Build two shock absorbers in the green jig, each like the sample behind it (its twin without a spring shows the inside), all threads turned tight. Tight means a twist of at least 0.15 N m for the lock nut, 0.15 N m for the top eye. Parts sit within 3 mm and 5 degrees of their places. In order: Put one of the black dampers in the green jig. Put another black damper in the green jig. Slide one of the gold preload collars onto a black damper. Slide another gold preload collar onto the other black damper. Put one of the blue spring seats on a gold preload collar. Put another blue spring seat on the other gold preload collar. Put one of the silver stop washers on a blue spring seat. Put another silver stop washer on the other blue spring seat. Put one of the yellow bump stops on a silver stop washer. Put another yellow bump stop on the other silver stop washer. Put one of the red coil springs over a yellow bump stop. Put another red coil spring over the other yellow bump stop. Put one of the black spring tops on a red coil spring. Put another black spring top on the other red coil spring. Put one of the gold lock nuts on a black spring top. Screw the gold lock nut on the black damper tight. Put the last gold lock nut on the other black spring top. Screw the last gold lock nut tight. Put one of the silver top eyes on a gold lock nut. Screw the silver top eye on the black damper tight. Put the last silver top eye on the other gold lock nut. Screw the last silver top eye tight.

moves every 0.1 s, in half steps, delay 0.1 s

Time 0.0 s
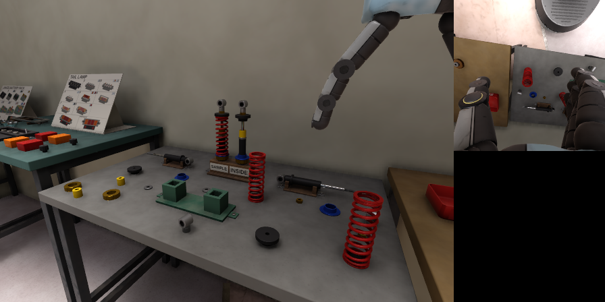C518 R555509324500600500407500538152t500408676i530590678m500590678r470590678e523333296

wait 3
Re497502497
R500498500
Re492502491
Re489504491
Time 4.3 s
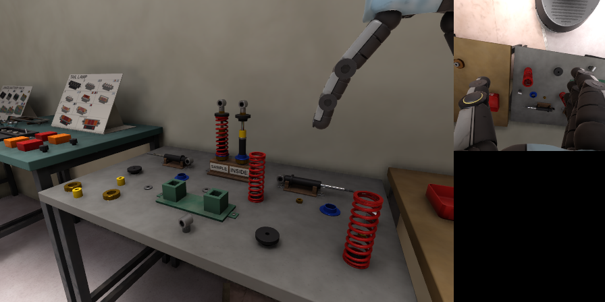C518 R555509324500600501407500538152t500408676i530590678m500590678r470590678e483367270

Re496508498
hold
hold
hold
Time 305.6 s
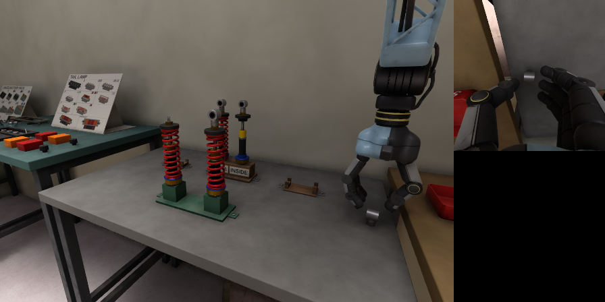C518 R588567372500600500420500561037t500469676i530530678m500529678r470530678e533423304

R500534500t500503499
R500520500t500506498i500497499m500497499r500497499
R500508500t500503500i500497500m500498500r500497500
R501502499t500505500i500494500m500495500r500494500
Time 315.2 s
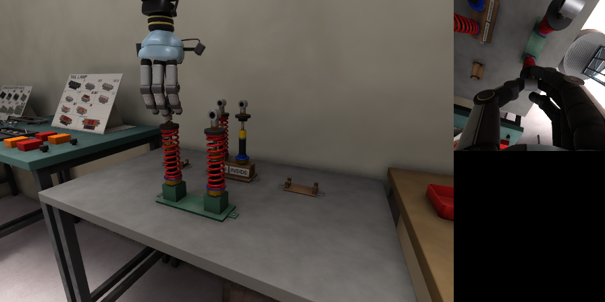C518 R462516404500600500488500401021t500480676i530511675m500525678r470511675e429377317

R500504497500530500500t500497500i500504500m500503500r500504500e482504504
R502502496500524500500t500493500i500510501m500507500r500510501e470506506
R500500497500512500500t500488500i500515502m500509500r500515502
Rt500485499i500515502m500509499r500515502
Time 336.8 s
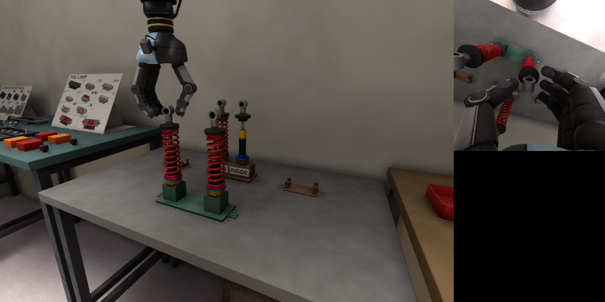C518 R462517403500600500400500509042t500466676i530531678m500531678r470531678e469378311

R501500499500406500500
R501500499500406500500
R500500500500406500500
R500500500500406500500t500502500i500498500m500497500r500498500
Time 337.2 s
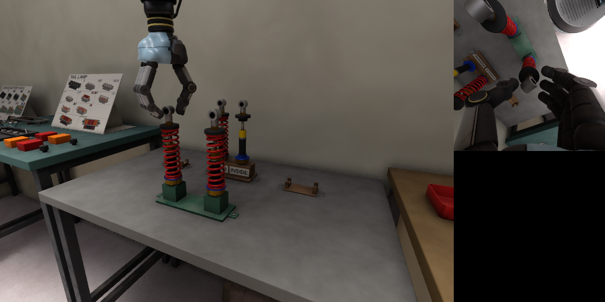C518 R462517403500600500419500441042t500466676i530531678m500531678r470531678e477380310

R501500501500408500500t500505500i500495500m500494500r500494500
R501500501500412500500t500508500i500491500m500491500r500491500
R500500503500442500500t500511500i500489500m500489500r500489500
R500500500500478500500t500511500i500489500m500489500r500489500
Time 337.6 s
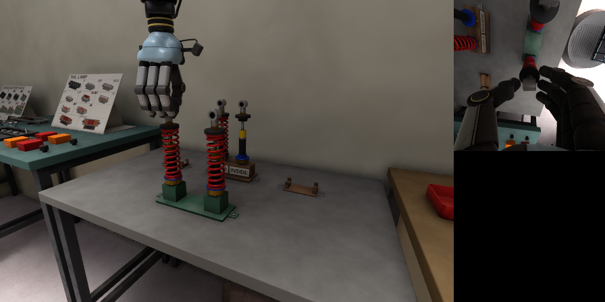C518 R462517403500600500472500404030t500471676i530525678m500525678r470525678e486384309

R500500500t500506500i500496500m500499500r500495500
Rt500499500i500495500r500496500
Rt500504498i500499499m500495498r500499499
Rt500509496i500497498m500491497r500497498
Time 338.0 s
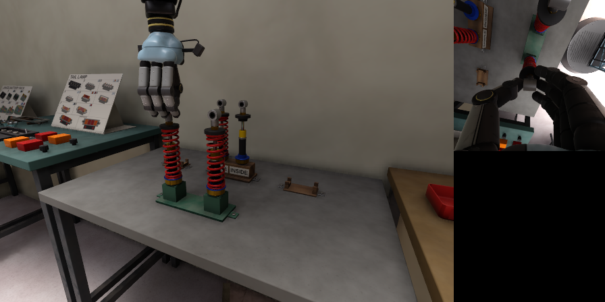C518 R462517403500600500476500403023t500477676i530517678m500523679r470517678e487385309

R500500500500518500500t500514495i500495498m500489497r500495498
R501500501500556500500
R501500501500586500500m500489497
R501500499500598500500m500487496r500498499
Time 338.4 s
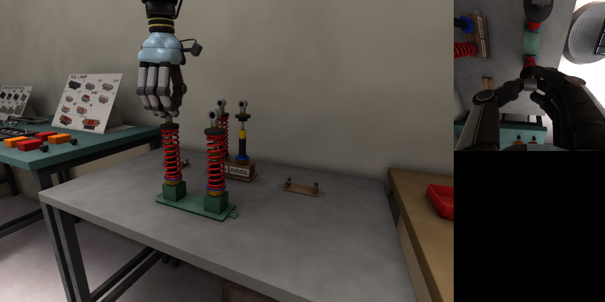C518 R462517404500600500451500413019t500480675i530513676m500523679r470513676e485384310

R503500500500598500500i500499500m500486496
R501500499500596500500
R501500499500594500500
R502500496501592499500
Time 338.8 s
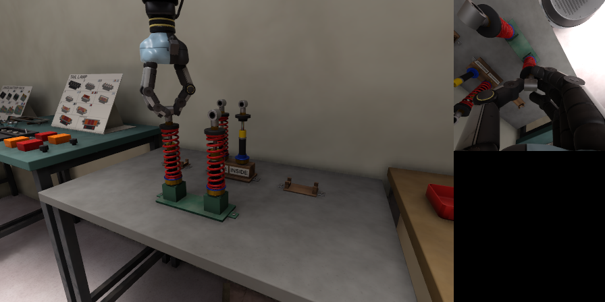C518 R462517404500600500405500468019t500480675i530512676m500523679r470511675e475380311

R500500497501592499500
R500500497500594500500
R500500497500594500500
R500500497500592500500
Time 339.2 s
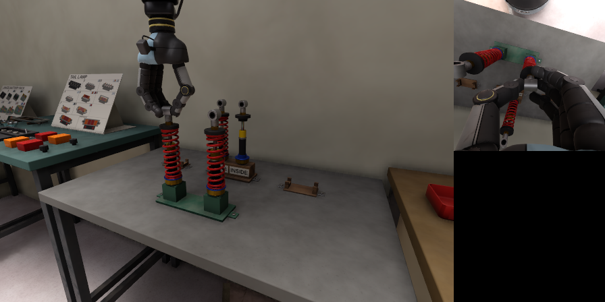C518 R462517403500600500407499537019t500481675i530511676m500523679r470511675e467378311

R497500497500592500500
R499500499500594500500
R499500499499594499500
R497500497499592499500
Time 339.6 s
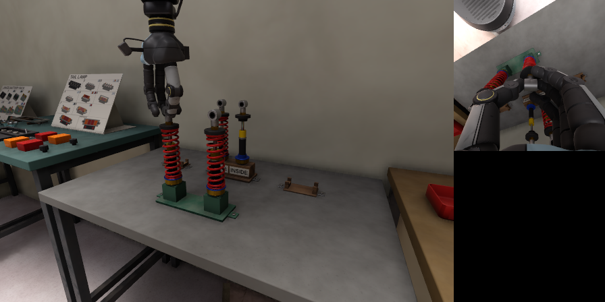C518 R462517403500600501453499588019t500481675i530511676m500523679r470511675e460376312

R499500499500592500500
R499500499500594500500
R499500499500594500500
R497500500500592500500
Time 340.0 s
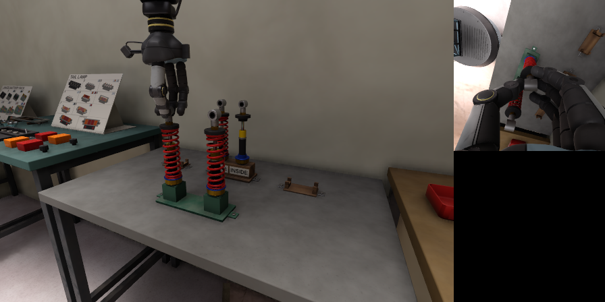C518 R462517403500600500521500598019t500481675i530511676m500523679r470511675e453376313

R497500500500592500500t500510497m500485495r500499500
R499502501500594500500e479500507
R499502501499594499500
R500500500499592499500
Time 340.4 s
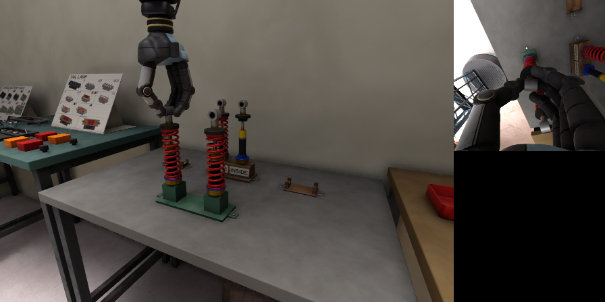C518 R461517403500600500579500561019t500481675i530511676m500523679r470511675e448375314

R499502501500592500500i500499500m500484495r500499500
R500502500500594500500
R501502501500594500500t500507498m500489497
R503502500501592499500t500502499i500501500m500497499r500501500
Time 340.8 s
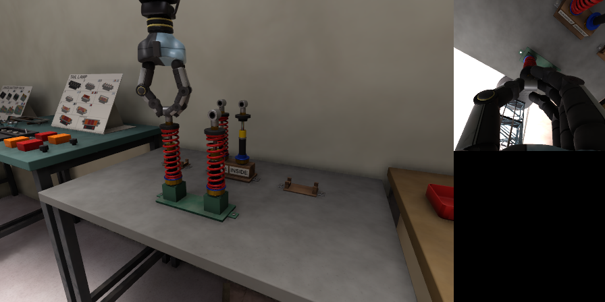C518 R461517403500600500600500496019t500481675i530511676m500523679r470510675e442376315

R506502497501586499500t500499500m500501500
R506500497500554500500i500502500r500502500
R504502499500520500500t500499500i500502500m500501500r500502500
R503502500t500499500i500502500m500501500r500502500
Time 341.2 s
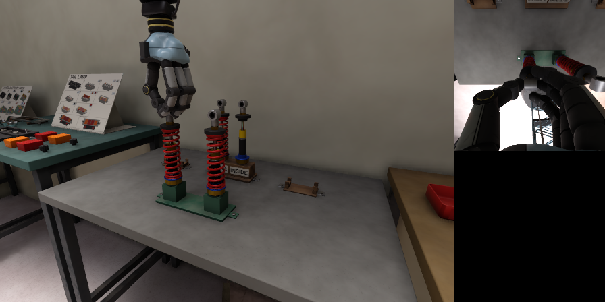C518 R462517403500600500586500448022t500479675i530512676m500525679r470511675e437376316

Rt500496500i500504500m500504500r500504500
Rt500491500i500511501m500506499r500511501
Rt500486500i500515502m500508499r500516502
Rt500486500i500514502m500505499r500515502
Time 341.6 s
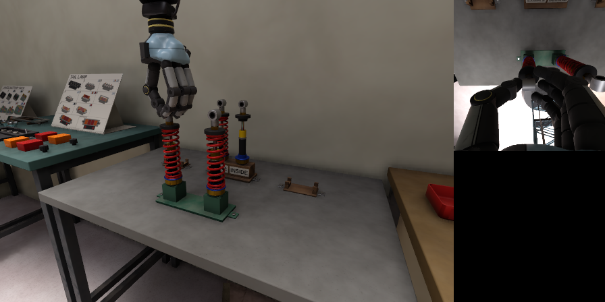C518 R462517403500600500585500448032t500473676i530519676m500529679r470518676e436376316

R503500500t500493500i500509501m500502500r500510502
Rt500499500
Rm500499500
Rt500502500i500501500r500501500
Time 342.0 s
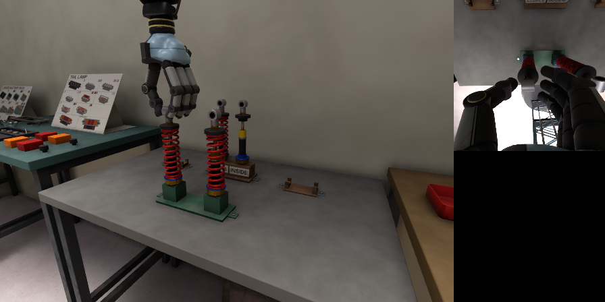C518 R462517403500600500586500448044t500465676i530530678m500532678r470531678e437376316

hold
R500500500500480500500
R500500500500444500500
R500500500499418501500i500501500
R500498500499410501500
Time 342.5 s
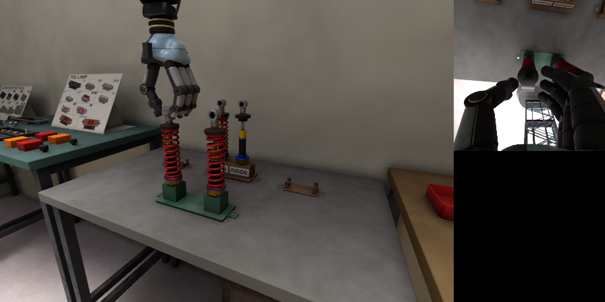C518 R462517403500600500594500465043t500466676i530531678m500532678r470531678e438376316

R500498500500410500500
R500500500500410500500
R500500500500410500500
R500500503499410501500
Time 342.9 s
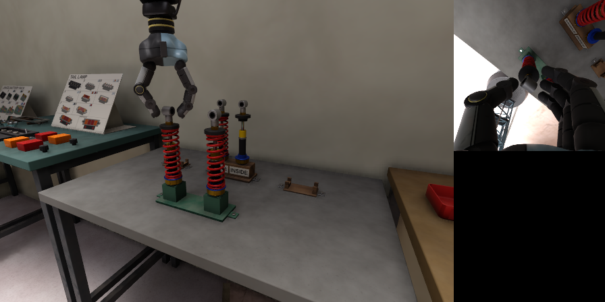C518 R462517403500600500595500532042t500466676i530532678m500532678r470531678e444376315

R499500501499410501500
R500500500500412500500
R500500500500412500500
R500498500500408500500
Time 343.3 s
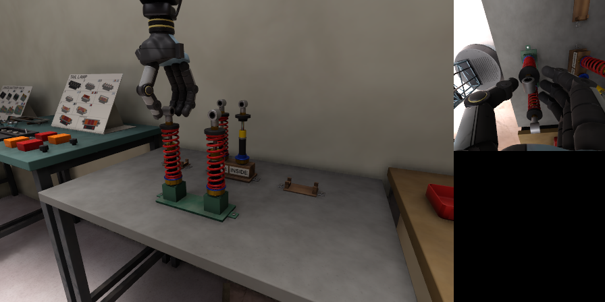C518 R462517404500600500554500584042t500466676i530532678m500532678r470531678e450376314

R500500500499406501500
R500500500499406501500
R500500500500406500500
R499500499500406500500
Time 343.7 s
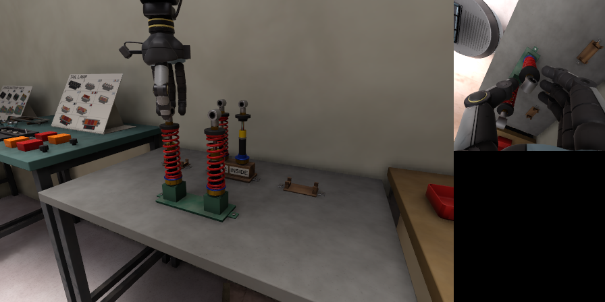C518 R462517403500600500487500599042t500466676i530532678m500532678r470531678e456376313

R499500499499406501500t500501500i500499500m500498499r500499500
R500500500499406501500t500505500i500495500m500494499r500495500
R500500500500412500500t500508500i500492500m500491500r500492500
R501500499500442500500t500511500i500490500m500489500r500489500
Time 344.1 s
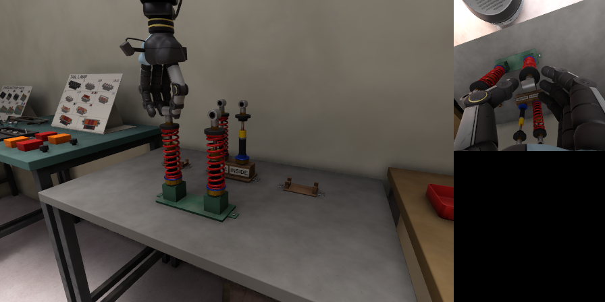C518 R462517403500600500425500567039t500467676i530530678m500530678r470530678e463377312

Rt500511500i500489500m500489500r500488500
R501500499500528500500t500502500i500499500m500499500r500499500
R502500496500568500500t500507497i500498499m500497499r500498499
R502500496500584500500t500515493i500495497m500492496r500495497e479496498
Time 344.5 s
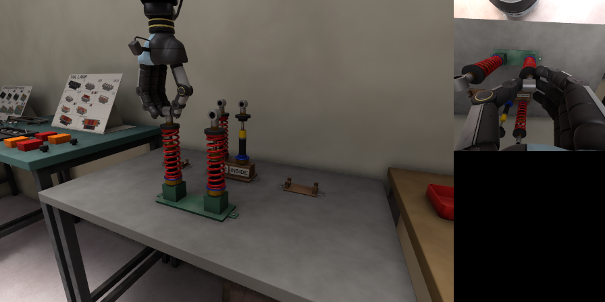C518 R462517403500600500415500553022t500476676i530520678m500522679r470519678e464377312

R501500499500586500500t500522490i500490496m500486495r500490496
R500500497500586500500t500519491m500485494
R496498498500584500500t500518493i500492498m500480494r500492498
R497498500500570500500m500478493
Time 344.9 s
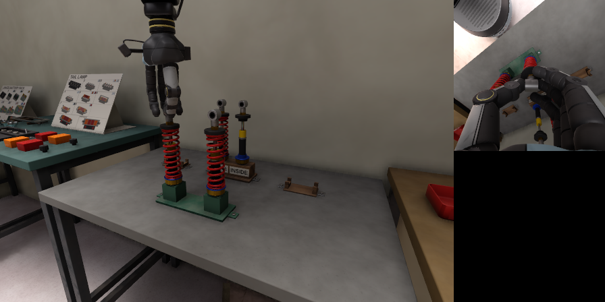C518 R462517403500600500463500593018t500483673i530513674m500525678r470512675e459377312

R500498500501554499500m500477492
R500498500500546500500i500497500m500475492r500497500
R499500499500542500500t500516493m500474492
R500500500500526500500t500515494i500499500m500475492r500499500
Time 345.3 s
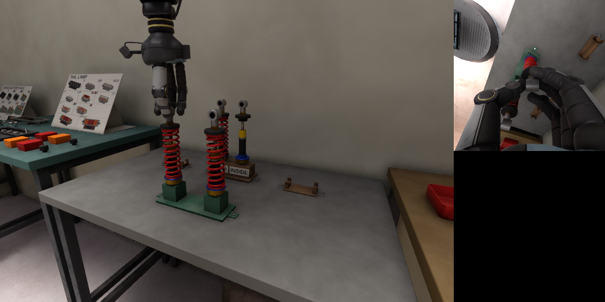C518 R462517403500600500507500600018t500484673i530508673m500526679r470507674e455376312

R500500500500510500500t500510497i500502501m500478493r500502501
Rt500508497i500503501m500479493r500504501
R501500499t500510496m500478493r500503501
R501500499499504499500t500513494i500500501r500501500
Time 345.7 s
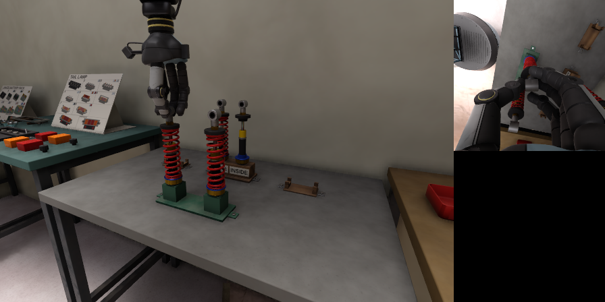C518 R462517403500600501520499598018t500483674i530508674m500525679r470507674e453376312

R500500500499528499500t500515493i500498499m500477492r500498499
R499502501500552500500i500498499
R499500501500564500500t500515494m500476492r500498500
R500500500500568500500
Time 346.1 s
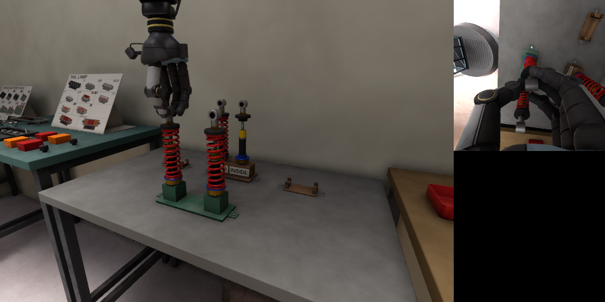C518 R462517403500600500538500592018t500483674i530508674m500525679r470508674e451376313

R500502500500568500500
R500502500500564500500
R500502500500540500500t500514495i500500501m500478493
hold
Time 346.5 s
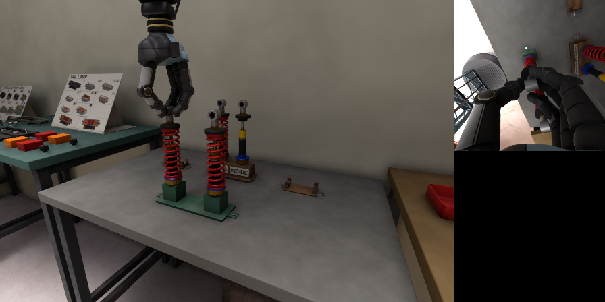C518 R461517403500600500577500564022t500482675i530508674m500527680r470507674e447376314

R500500500500504500500
Rt500513495m500477492r500501500
Rt500509497m500483495
R500502500499498501500t500503499m500494499
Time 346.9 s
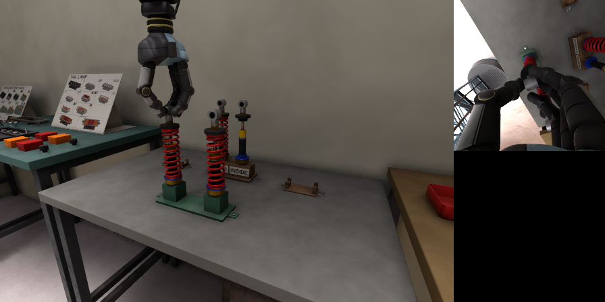C518 R461517403500600501581500559023t500482675i530507674m500528681r470507674e447375314

R500502500499496501500t500499500m500500501
Ri500501500m500501500
R500500500t500499500i500502500r500501500
R500494500500502500500t500499500m500500499r500502500
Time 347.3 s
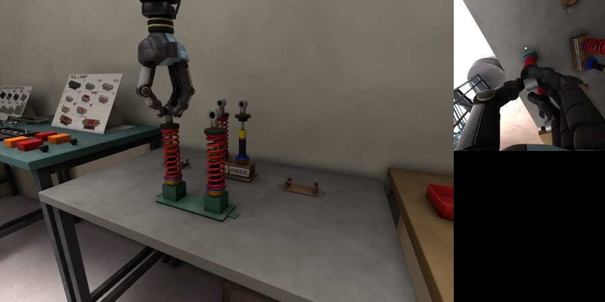C518 R461517403499600500580500561026t500480675i530508674m500530681r470507674e447376314

R501484501500504500500t500497500i500504500m500502499r500504500
R500470500500504500500t500492500i500512502m500504498r500511502
R500460500t500488500i500517503m500505498r500517503
R500450497t500487500i500518503m500504498r500518503
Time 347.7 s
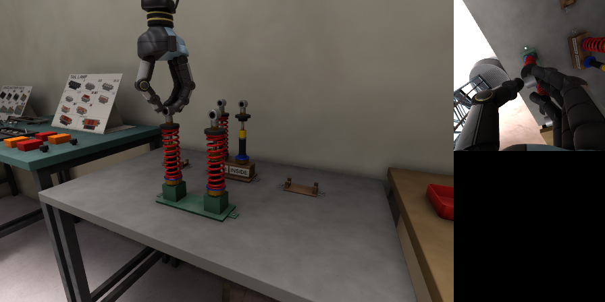C518 R461513403499600500581500559034t500475676i530515675m500532680r470514675e447375312

R499444490t500499500i500506502m500495499r500507502
R498440480t500499500i500504501m500497499r500505501
R496436473t500498500i500505500m500501499r500506500
R497438467499500499500t500493500i500509500m500507499r500509500
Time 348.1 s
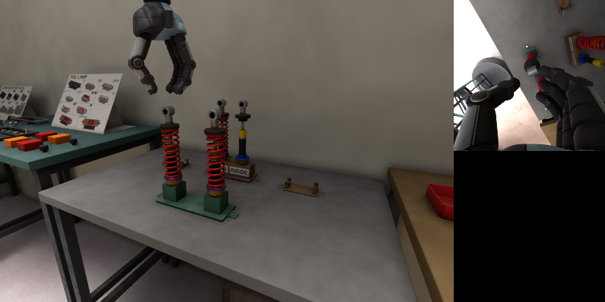C518 R461500400499600500581500559039t500469676i530527678m500531678r470527678e445371304

R495442466t500490500i500512500m500510500r500511500
R495452472t500488500i500512500m500511500r500512500
R496462476t500488500i500512500m500511500r500512500
R499476482t500487500i500512500m500511500r500512500
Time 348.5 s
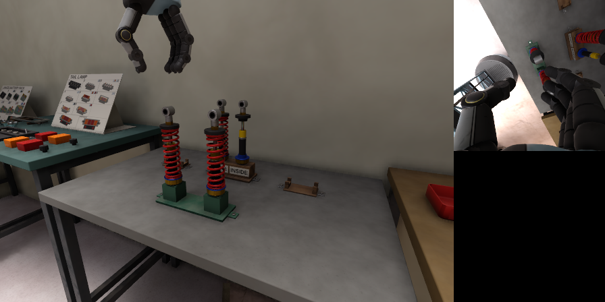C518 R460489393500600500581500559060t500459676i530540678m500542678r470540678e443366293

R498486486t500487500i500512500m500512500r500512500
R500498492t500489500i500511500m500510500r500511500
R499508496i500507500m500506500r500507500
Rm500502500
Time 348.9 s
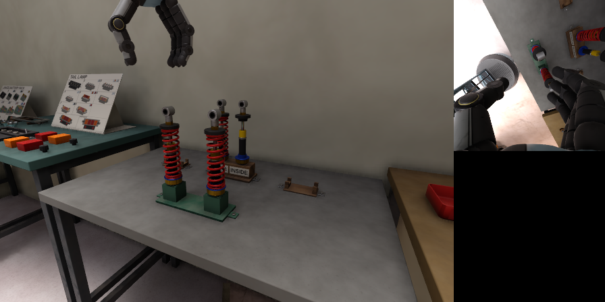C518 R460486391500600500581500559086t500445676i530553678m500555678r470553678e442365289

R500502500
hold
hold
hold
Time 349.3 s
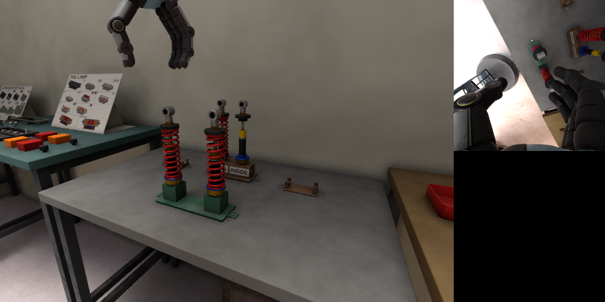C518 R460487391500600500581500559089t500443676i530555678m500556678r470555678e442365289

hold
hold
hold
hold
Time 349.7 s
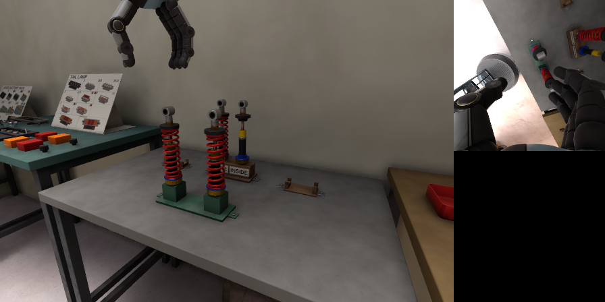C518 R460487391500600500581500559090t500443676i530555678m500556678r470555678e442365289

done
